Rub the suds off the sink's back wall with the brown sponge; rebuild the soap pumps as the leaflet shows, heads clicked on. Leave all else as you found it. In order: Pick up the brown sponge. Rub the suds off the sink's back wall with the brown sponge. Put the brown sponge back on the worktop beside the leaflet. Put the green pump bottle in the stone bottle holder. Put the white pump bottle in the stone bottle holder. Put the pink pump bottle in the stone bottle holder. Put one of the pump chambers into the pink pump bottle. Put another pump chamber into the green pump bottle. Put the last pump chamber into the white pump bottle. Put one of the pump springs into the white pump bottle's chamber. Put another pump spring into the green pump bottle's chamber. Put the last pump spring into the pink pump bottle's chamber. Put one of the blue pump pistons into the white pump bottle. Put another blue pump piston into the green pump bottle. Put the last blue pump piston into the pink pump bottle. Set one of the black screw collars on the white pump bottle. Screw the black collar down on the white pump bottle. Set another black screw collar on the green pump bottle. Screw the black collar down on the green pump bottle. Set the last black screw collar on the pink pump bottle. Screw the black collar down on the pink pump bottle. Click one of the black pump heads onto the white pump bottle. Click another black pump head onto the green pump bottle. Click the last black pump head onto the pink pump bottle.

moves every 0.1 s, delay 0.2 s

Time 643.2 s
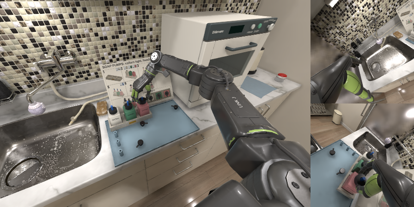C541 R485603377500600498413499451032t516524624i524570625m506571625r490542556l478542551e553554337 L369532255500600500547500412096t515512623i521394624m504394625r487393622l472396602e386526171 E472541

R501499499t500516497i498492498m501492498r500501500
hold
hold
R501499500500505500500t501518495i499491498m500491497
R501500500500523500500t501519495
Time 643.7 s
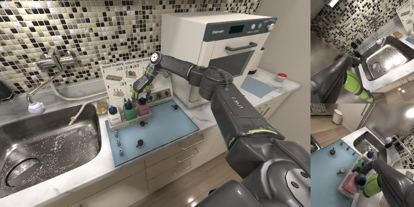C541 R485604377500600498412499452032t515523624i523570625m507571625r490543556l478542551e553554337 L369532255500600500547500412096t515512623i521394624m504394625r487393622l472396602e386526171 E472541

R502500499500539499500m499490497
R502500498500544499500
R501501499500545500500
R501501499500546500500
